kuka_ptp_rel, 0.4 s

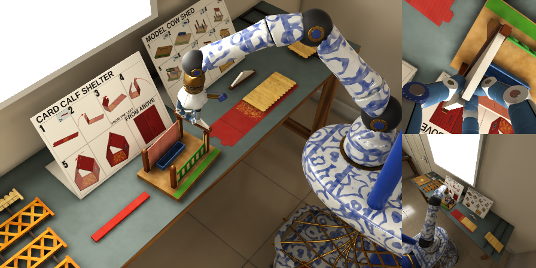R joints -22 39 24 80 -26 62 -47, 526 304 156, 14 -6 -99, -14 99 -8, 3, tips 0 -13 146, 5 6 145, -6 6 145. Torso joints 513. Base. Camera -185 1017 1207, 45 -48 -75, -73 -69 0

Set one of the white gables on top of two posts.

PTP_REL {A1 -0.14, A2 0.57, A3 -0.22, A4 0.38, A5 -0.26, A6 -0.88, A7 0.32}
GRIP(0.0)
